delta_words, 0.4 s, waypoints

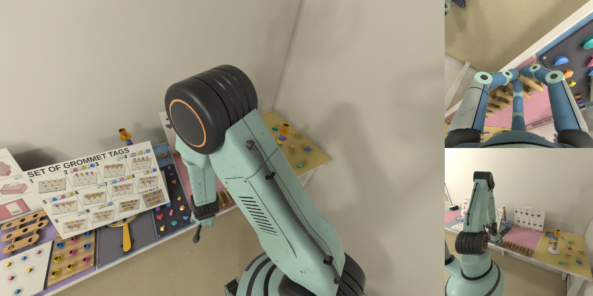R -79 729 271, -10 97 20, -72 -21 67, 9, tips 0 -9 144, 14 5 145, -13 5 145. Base. Head -25 47. Camera 1562, 0 73 68, 100 0 0

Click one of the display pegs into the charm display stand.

R left 16 up 46 away 37 tipnear 2 tipleft 4 close 9t500502499i490497495m509497495 B500500500
